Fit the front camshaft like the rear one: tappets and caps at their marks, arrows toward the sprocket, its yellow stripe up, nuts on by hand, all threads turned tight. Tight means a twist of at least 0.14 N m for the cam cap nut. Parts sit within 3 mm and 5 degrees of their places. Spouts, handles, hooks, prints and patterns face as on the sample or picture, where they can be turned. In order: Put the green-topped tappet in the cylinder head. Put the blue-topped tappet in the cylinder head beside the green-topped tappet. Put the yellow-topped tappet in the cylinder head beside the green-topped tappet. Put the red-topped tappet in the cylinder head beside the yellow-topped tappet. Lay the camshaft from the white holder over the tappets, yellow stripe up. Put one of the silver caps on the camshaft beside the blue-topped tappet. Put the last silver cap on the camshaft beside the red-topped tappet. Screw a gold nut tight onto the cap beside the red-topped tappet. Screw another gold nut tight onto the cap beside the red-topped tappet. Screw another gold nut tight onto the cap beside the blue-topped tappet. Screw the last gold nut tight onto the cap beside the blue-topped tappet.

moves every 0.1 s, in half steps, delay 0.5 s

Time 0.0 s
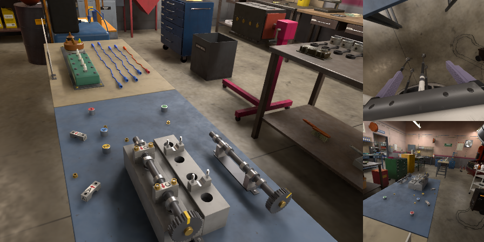C531 R343542368500600499537499407110e349514454

hold
B501499500
B503496500
B506493500
B509489501
B513485501
B516482501
B519479501
B521475501
B523472501
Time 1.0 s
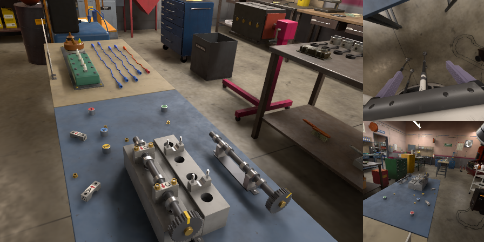C531 R345542367500600499537499407110e352514452

B526469502
B528467502
B530465502
B532463502
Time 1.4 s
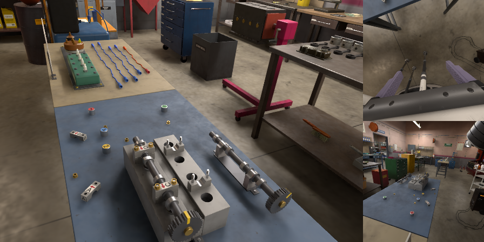C531 R355542362500600499537499407110e362514447

B534461502
B535459502
B536457502
B537456502
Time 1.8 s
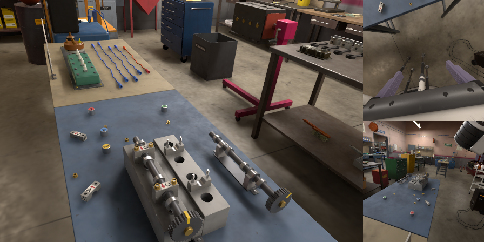C531 R371542354500600499538499407110e379514439

B538456502
B538456502
B538456502
B538456502
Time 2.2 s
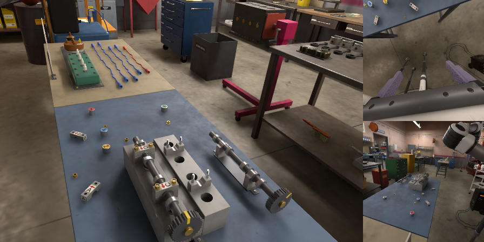C531 R391542345500600499538499408110e399514429

B538456502
B537456503
B536458503
B534460502
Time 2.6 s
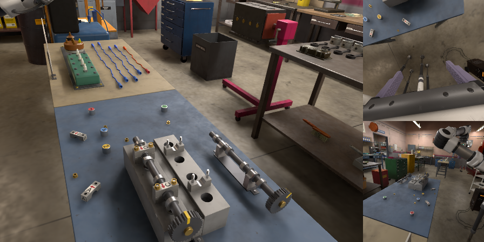C531 R414542334500600499539499408110e421514419

B533461501
B532463502
B530465502
B528467502
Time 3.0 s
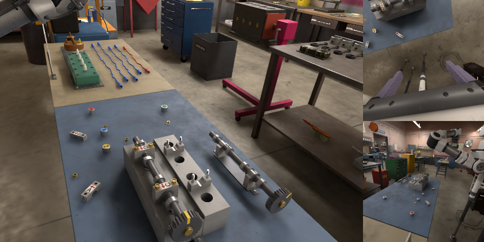C531 R437542324500600499540499408110e443514408

B525470501
B523473501
B520476501
B518480501
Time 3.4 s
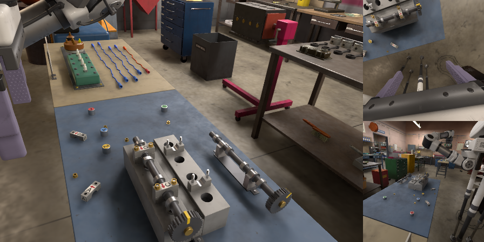C531 R457542315500600499540499408110e462514400

B515483501
B512486501
B508490501
B505493500
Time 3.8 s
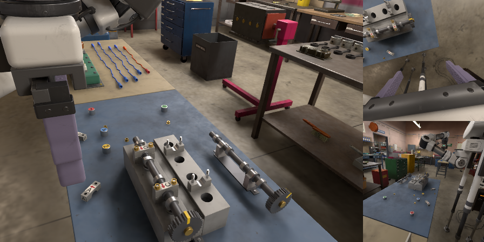C531 R472542308500600499541499409110e476514393

hold
hold
hold
hold
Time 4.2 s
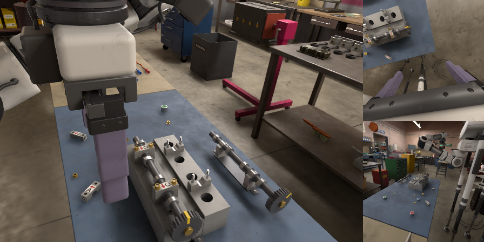C531 R481542304500600499541499409110e483514390

hold
R508508515500488500460
R517518533500474500460
R527532554500458500460
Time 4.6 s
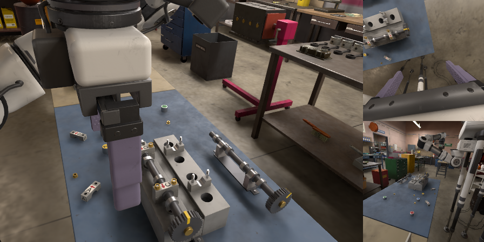C531 R482542303500600499541499409110e484514389

R536542570500446500500
R540546580500438500460
R540546583500436500462
R541546581500436500500
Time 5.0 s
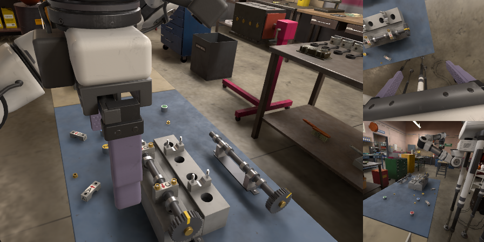C531 R483543306500600499546499411110e482515393

R543546583501434501500
R543548583503434500500
R541548581501436499500
R541546581500436500500
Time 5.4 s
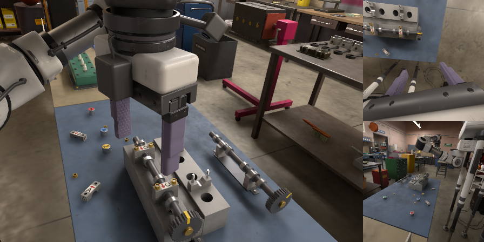C531 R491552321500600499578499438070e470520408

R543546583500434500500
R543546583501436499500
R543546580501436499500
R541548581501436499500
